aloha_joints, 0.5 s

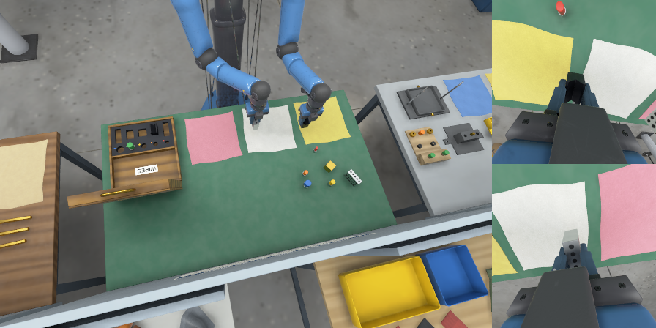R joints -36 13 98 0 -111 35, 429 34 117, 0 0 -100, 2 -100 0, 25. L joints 8 8 105 0 -112 -7, 470 270 112, 0 0 -100, 1 -100 0, 32. Torso joints 801. Base. Camera 997 -197 1166, -32 13 -94, 19 98 7
[0.136, 0.135, 1.825, -0.001, -1.962, -0.122, 0.34, -0.621, 0.228, 1.714, 0.000, -1.944, 0.602, 0.27, 0.801, 0.000, 0.000, 0.000]

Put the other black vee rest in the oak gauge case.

[0.136, 0.134, 1.831, -0.001, -1.966, -0.122, 0.00, -0.621, 0.228, 1.720, 0.000, -1.948, 0.603, 0.00, 0.801, -0.021, -0.133, 0.000]
